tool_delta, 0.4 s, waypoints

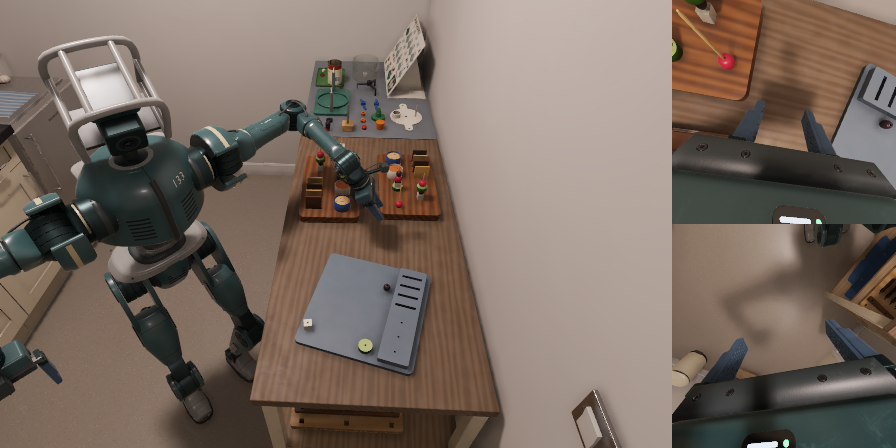R -580 777 332, 0 100 0, 72 0 70, 110. L 143 902 992, 51 86 -3, -6 0 -100, 53. Base. Camera 1011, 0 70 72, 100 0 0

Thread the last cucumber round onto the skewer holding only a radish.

R500500501 L480662476498499504500 B500500500
